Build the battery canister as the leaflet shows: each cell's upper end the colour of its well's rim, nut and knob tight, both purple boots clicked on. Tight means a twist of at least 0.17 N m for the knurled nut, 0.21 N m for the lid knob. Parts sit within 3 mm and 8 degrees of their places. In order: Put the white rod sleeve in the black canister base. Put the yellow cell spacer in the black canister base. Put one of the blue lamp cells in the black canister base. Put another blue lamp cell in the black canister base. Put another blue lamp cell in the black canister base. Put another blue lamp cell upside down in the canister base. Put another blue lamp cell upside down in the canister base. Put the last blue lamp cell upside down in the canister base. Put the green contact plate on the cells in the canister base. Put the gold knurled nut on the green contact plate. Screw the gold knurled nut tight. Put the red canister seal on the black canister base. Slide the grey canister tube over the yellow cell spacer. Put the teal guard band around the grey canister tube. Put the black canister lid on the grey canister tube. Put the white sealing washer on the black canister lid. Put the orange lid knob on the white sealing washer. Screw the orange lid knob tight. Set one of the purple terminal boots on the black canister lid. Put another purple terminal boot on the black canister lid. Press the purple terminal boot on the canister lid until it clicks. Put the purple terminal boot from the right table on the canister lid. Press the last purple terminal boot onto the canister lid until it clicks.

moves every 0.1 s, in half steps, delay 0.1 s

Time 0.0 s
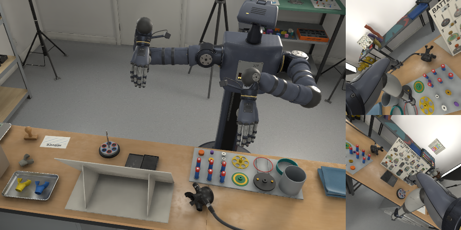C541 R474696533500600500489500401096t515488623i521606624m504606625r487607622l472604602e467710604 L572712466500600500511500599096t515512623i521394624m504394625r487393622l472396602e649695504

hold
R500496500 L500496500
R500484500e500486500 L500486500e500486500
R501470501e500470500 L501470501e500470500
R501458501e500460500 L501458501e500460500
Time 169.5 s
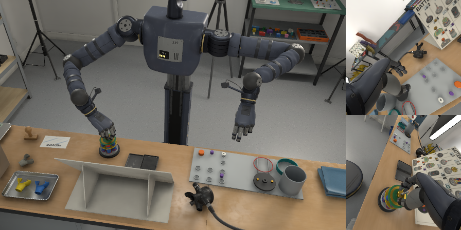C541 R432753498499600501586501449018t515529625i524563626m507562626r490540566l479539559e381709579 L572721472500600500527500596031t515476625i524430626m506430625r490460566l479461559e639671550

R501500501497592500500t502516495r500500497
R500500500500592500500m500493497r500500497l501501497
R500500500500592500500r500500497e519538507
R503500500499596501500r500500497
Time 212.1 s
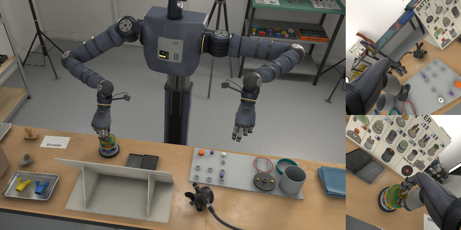C541 R432754498501600500486500401020t514528624i524565625m503562625r490543556l478542551e378706582 L572721472500600500527500596031t515476625i524430626m506430625r490460566l479461559e639672550

R501500501t501498500i500501500m502504500r500498506l500499504
R501500501501484501500m502502500l501499504
R500500500501446501500m502501500r500500503l501499506
R499500499500418500500r500500502
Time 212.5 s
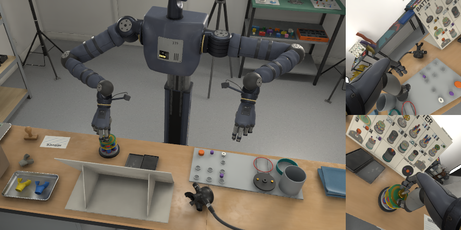C541 R432754499500600500491500400028t514525624i524569625m505568625r490540561l478540554e378706582 L572721472500600500527500596031t515476625i524430626m506430625r490460566l479461559e639672550

R497498500499416499500r500500502l500499504e480450507
R497496500499422499500r500500502l500500502
R499496499499424499500r500500502
R501500499500424500500r500500502
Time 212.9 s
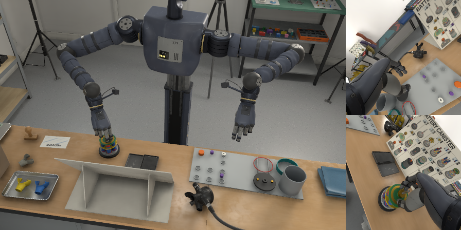C541 R432754499500600500550501413028t515525624i524568625m506568625r490540564l478539559e374697584 L572721473500600500527500596031t515476625i524430626m506430625r490460566l479461559e639672550

R501500499500422500500r500500502
R500500500501414499500
R500498500501406499500
R501498499499402499500
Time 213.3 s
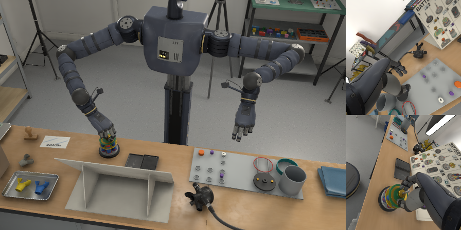C541 R432754499499600501591501458028t515525624i524568625m506568625r490540566l478539559e376697577 L572721472500600500527500596031t515476625i524430626m506430625r490460566l479461559e639672550

R501500499499410499500
R500500500500448500500
R500500500501484501500
R500500503
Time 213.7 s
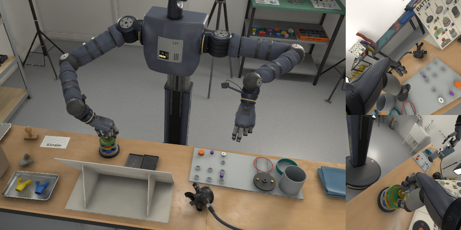C541 R432754498501600499599499516028t515525624i524568625m506568625r490540566l478539559e382699564 L572721472500600500527500596031t515476625i524430626m506430625r490460566l479461559e639672550

Rt500504500i500496500m500495500
hold
Rt500504500i500496500m500495500
Rt500504500i500496500m500495500
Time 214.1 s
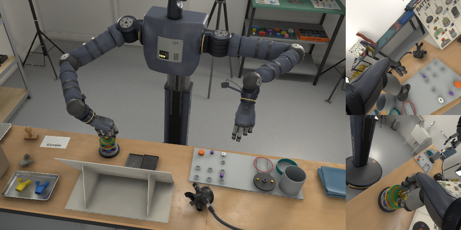C541 R432754499500600500599500517022t515528624i524565625m506565625r490540566l478539559e383699564 L572721473500600500527500596031t515476625i524430626m506430625r490460566l479461559e639672550

R500500500500508500500t500499500i500496500m500500499
R499502501500538500500i500495500m500501499
R499504501500568500500t501508498i499497499m500495498e470492554
R499504501500580500500t502522493i498491496m499488496r500500497l501500498
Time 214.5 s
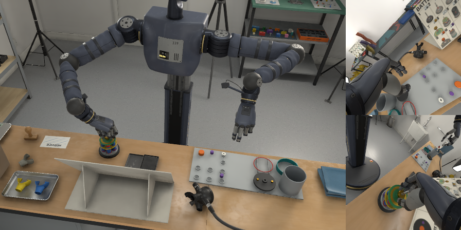C541 R432754498500600500600500504020t515527624i524562626m506564625r490540566l478539559e381700567 L572721472500600500527500596031t515476625i524430626m506430625r490460566l479461559e639672550

R497502500500574500500t504534487i497485494m499483493
R500500500499542499500t504534485i497483493m499482492r500500497l501500497
R500500500499514499500r500500497
Rr500500497l500500498
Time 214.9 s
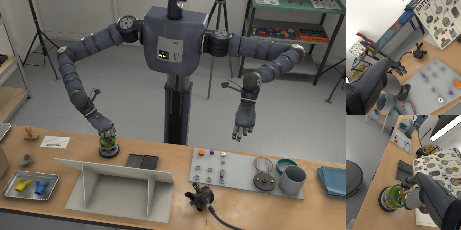C541 R432754499500600500590500457015t515531624i524562625m506562625r490540563l479539557e376697577 L572721473500600500527500596031t515476625i524430626m506430625r490460566l479461559e639672550

Rr500500497l500500498
Rr500500497l500500498
hold
R500502500500508500500t503532485r500501497l500501498
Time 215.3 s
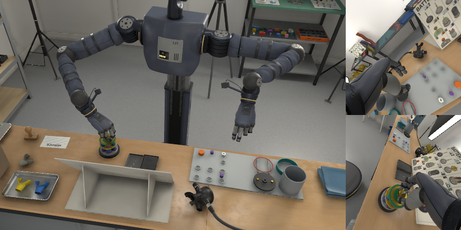C541 R432754499501600500590499456015t515532624i524562625m506562625r490540560l479540554e376697578 L572721472500600500527500596031t515476625i524430626m506430625r490460566l479461559e639672550

R500502500501538501500
R500502500501566501500
R500502500499578501500m500482491r499501499l500501498e494506532
R500502500499574501500e502532533
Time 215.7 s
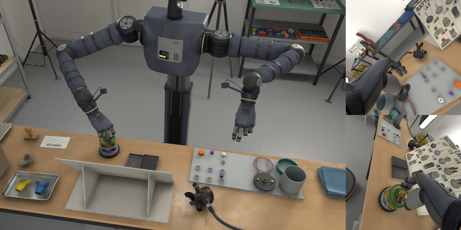C541 R432754499500600501575501434015t515532624i524562625m506562625r490541557l479541553e375696581 L572721472500600500527500596031t515476625i524430626m506430625r490460566l479461559e639672550

R499500499499546499500
Rr500501499
hold
hold
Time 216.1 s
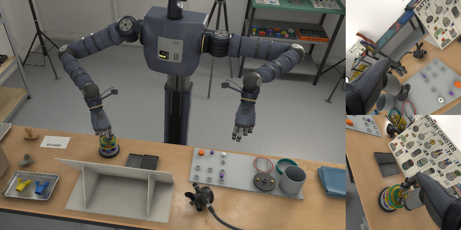C541 R432754498501600500547500412015t515531624i524561625m508562625r490542556l478541551e375700586 L572721472500600500527500596031t515476625i524430626m506430625r490460566l479461559e639672550

R500502500501534501500
R500502500501570501500
R499502499500582500500
R499502499499578501500
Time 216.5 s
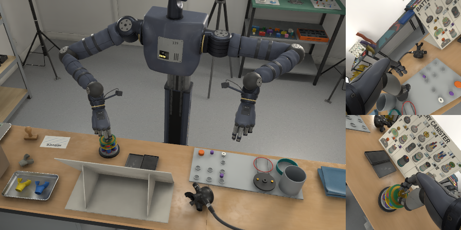C541 R432754498500600501523501403015t515531624i524561625m508562625r490542556l478541551e376703585 L572721473500600500527500596031t515476625i524430626m506430625r490460566l479461559e639672550

R499500499499548501500
R499500499500516500500
hold
Ri497485494r500501500
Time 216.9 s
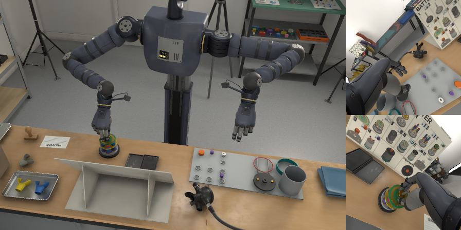C541 R432754498501600500486500401015t515531624i524561625m508562625r490542556l478541551e379709583 L572721472500600500527500596031t515476625i524430626m506430625r490460566l479461559e639672550

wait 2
Rt501518494i498492497m498490496
Rt500501500i500499500m500499500r500499500
Rt500499500i500502500m500501500
Rt500498500i500503500m501503500
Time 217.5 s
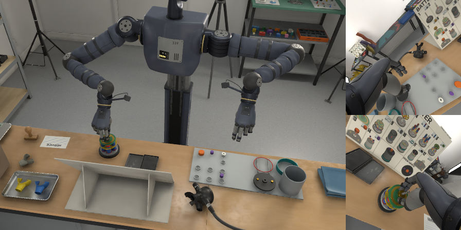C541 R432754498500600500486500401017t515530624i524561625m507562625r490543556l478541551e379709582 L572721472500600500527500596031t515476625i524430626m506430625r490460566l479461559e639672550

Rt500498500i500504500m501504500
Rt500497500i500505500m500505500r500499502l500499501
Rt500497500m499504500r500497503l501498505
Rt500498500r500499506l500499504
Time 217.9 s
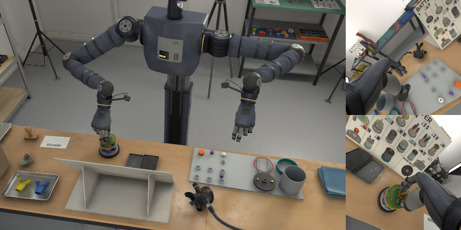C541 R432754498500600500486500401024t515526624i524566625m508566625r490542557l478541551e379709582 L572721472500600500527500596031t515476625i524430626m506430625r490460566l479461559e639672550

R500500500500478500500m499501500l500499503
R501500501501438501500m499500500r500499503l500500502
R500498503500416500500t500501500r500500502
R499496501499414499500r500500502l501500502e480454507
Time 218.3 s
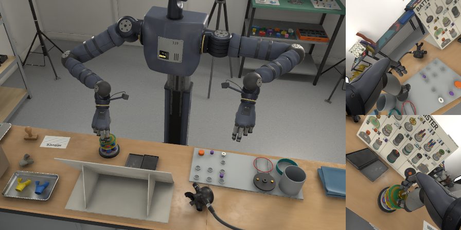C541 R432755498499600501508501400028t515525624i524568625m507569625r490540562l478539555e377706584 L572721472500600500527500596031t515476625i524430626m506430625r490460566l479461559e639672550

R497496500499418499500r500501503
R499498499500422497500r500500502l500500502
R501498499501422499500r500500502l500500502
R501498499500416500500
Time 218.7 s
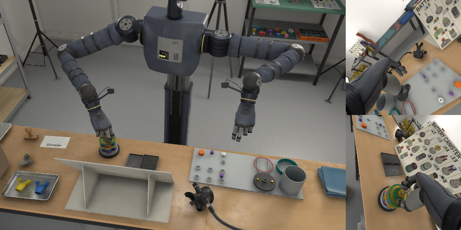C541 R431754498500600500565500424028t515525624i524568625m506569625r490540565l479539558e375698584 L572721472500600500527500596031t515476625i524430626m506430625r490460566l479461559e639672550

R500500500499408499500
R501500501501404499500
R501498501500402500500
R501498499500424500500
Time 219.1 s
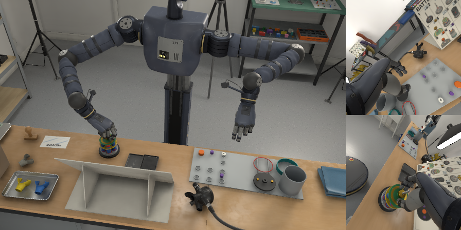C541 R432754499500600500598500483027t515526624i524568625m506569625r490540566l479539559e379701572 L572721473500600500527500596031t515476625i524430626m506430625r490460566l479461559e639672550

R501500499500464500500
hold
hold
Rt500505500i499497500m500495500
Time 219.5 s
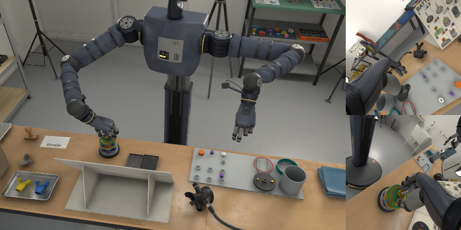C541 R432754498500600500598500517027t515526624i524568625m506569625r490540566l479539559e383701564 L572721472500600500527500596031t515476625i524430626m506430625r490460566l479461559e639672550

hold
Ri500497500m500495500
Rt500499500i500497500m500499500
R499502501500518500500i500497501
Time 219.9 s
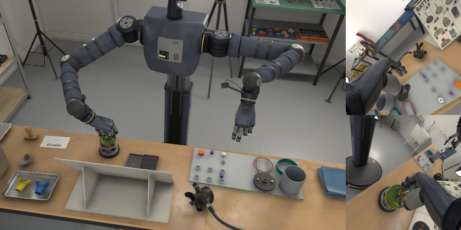C541 R432754498500600500599500517021t515529624i524565625m506565626r490540566l479539559e383701564 L572721472500600500527500596031t515476625i524430626m506430625r490460566l479461559e639672550

R499504501500552500500i500497501e477494540
R499504501500574500500i500495500
R500502503500580500500t501513497i499494498m500494498r500500499
R499500501500564500500t503526491i498489495m499487495r500500497l500500498
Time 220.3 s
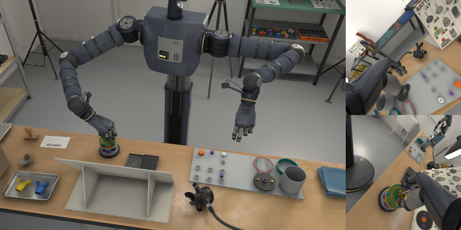C541 R432755498500600500599500484021t515527624i524563626m506564625r490540566l479539559e379701572 L572721472500600500527500596031t515476625i524430626m506430625r490460566l479461559e639672550

R500500500499530499500t504535485i497484493m499483492l501500497
Ri497483493m499483492r500500497
Rt503526490i498486495m500486494r500500497l501501498
R500498500500500500500t502523492i498488496m500488495r500500497l500500498
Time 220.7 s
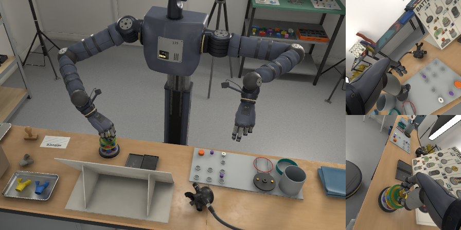C541 R432755499500600500590500457015t515532624i524562625m506562625r490540563l479539557e377700578 L572721472500600500527500596031t515476625i524430626m506430625r490460566l479461559e639672550

R500498500r500500497l500500498
Rr500500497l500500498
R500500500500520500500
R500502500501552501500r500501497l500501498
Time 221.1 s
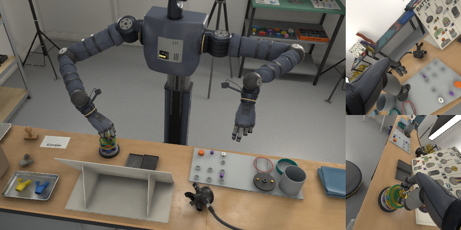C541 R432754499500600500590500456016t515531624i524561625m506562625r491540560l479540554e377700578 L572721472500600500527500596031t515476625i524430626m506430625r490460566l479461559e639672550

R499500501500572500500
R500498500500578500500t502525490i497487495m499487494l500501498e492506534
R500498500500564500500t503530487i497484494m499485493r499501499
R499500499497532500500t503533485i497483493m499483492l500501499
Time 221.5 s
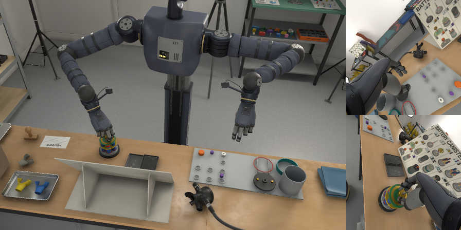C541 R432755499500600501559501419016t515531624i524562625m506562625r491541557l479541552e375699584 L572721473500600500527500596031t515476625i524430626m506430625r490460566l479461559e639672550

Rr499502499
R499500499500502500500t503530487i497484494m500484493
Rt503531486
hold
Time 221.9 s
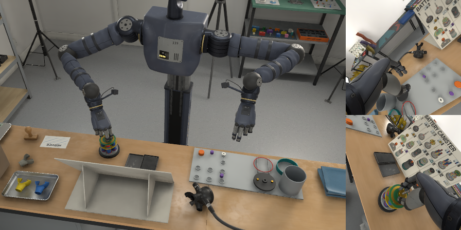C541 R432754499500600500547500412015t515532624i524561625m506562625r490542556l478542551e375700586 L572721473500600500527500596031t515476625i524430626m506430625r490460566l479461559e639672550

R500500500t501523492i497488496m498488495
R500500500500514500500t501523491
R500502500501548501500m499488494
R500502500501572501500t502527489i498486494m500486493
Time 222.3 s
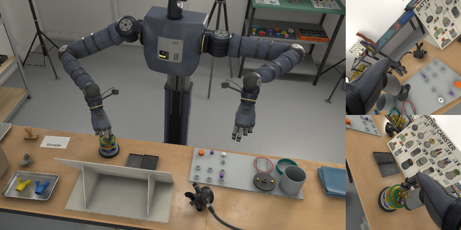C541 R432754499500600500543500410016t515531624i524562625m506562625r490543556l478542551e375701586 L572721472500600500527500596031t515476625i524430626m506430625r490460566l479461559e639672550

R499500499500580500500t502529488i498483494m500484493
R499498499499568499500t503533485i497482493m499483492
R499498499499534501500
hold
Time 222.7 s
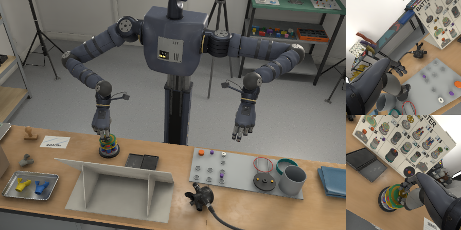C541 R432754499501600500490500401015t515531624i525561625m506562625r490543556l478542551e379708583 L572721472500600500527500596031t515476625i524430626m506430625r490460566l479461559e639672550

R499500499500500500500
hold
hold
Rt501519493i499490497m500491496
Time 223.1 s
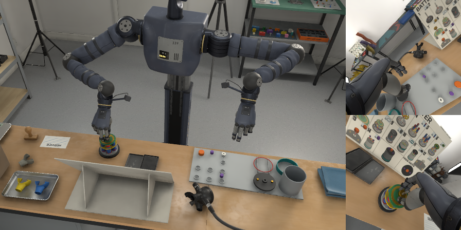C541 R432754499500600500486500401015t516531624i524561625m505562625r490543556l478542551e380709582 L572721472500600500527500596031t515476625i524430626m506430625r490460566l479461559e639672550

Rt500502500i500499500m500499500
Rt500499500i500501500m500501500
Rt500498500i499503500m500503500
R499500501t500498500i499504500m500504500
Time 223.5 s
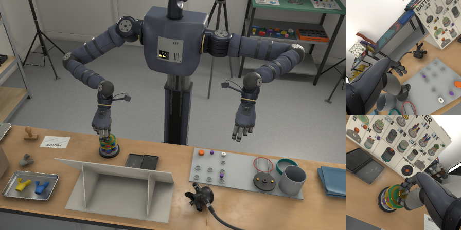C541 R432754498500600500486500401019t516529624i524563625m505563625r490543556l478542551e379709582 L572721472500600500527500596031t515476625i524430626m506430625r490460566l479461559e639672550

Rt499496500i500505500m500505500r500499502l500499501
Ri500504500r500499504l501498503
Ri500502500m501502500l501497504
Rt500499500r500499506l501499505
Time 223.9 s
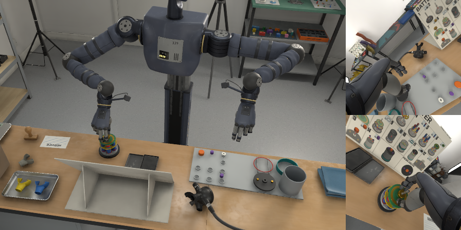C541 R432754498500600500486500401028t515525624i524568625m505568625r490542559l478540553e379709583 L572721472500600500527500596031t515476625i524430626m506430625r490460566l479461559e639672550

Rt500501500
R500500500500482500500t500501500r500499505l500500502
R501498501500442500500r500500502l500500502
R500498500501416499500r500500502
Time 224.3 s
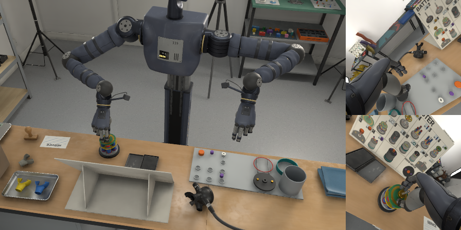C541 R432754498500600500499500400027t515525624i523568625m506568625r490540564l479539557e379708583 L572721472500600500527500596031t515476625i524430626m506430625r490460566l479461559e639672550

R497496500500414500500l500500502e478452506
R497496500499420499500
R499498499500422497500
R501500499501422499500
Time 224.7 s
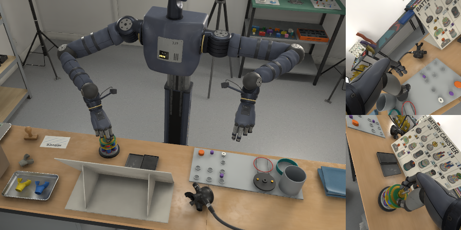C541 R432754499500600500558501419027t515525624i523568625m506568625r490540566l478539559e375699585 L572721472500600500527500596031t515476625i524430626m506430625r490460566l479461559e639672550

R501500499500418500500
R500500500499408499500
R500498500499402499500
R500498500500402500500
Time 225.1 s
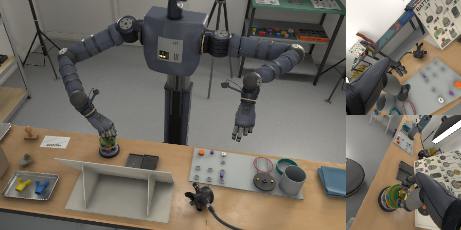C541 R432754499500600500596500472027t515526624i523568625m506568625r490540566l478539559e377700576 L572721472500600500527500596031t515476625i524430626m506430625r490460566l479461559e639672550

R500500500500420500500
R503500500501460499500
R501500501501490501500
hold
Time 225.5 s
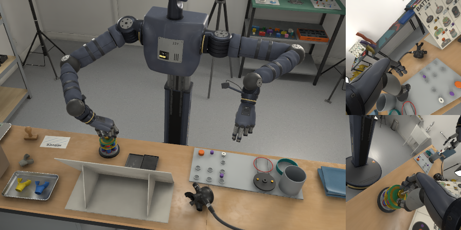C541 R432754498501600500598499517027t515526624i523568625m506568625r490540566l478539559e383701565 L572721472500600500527500596031t515476625i524430626m506430625r490460566l479461559e639672550

Rt500505500i500495500m500495500
hold
Rt500505500i500495500m500495500
Rt500499500i500495500m500499500
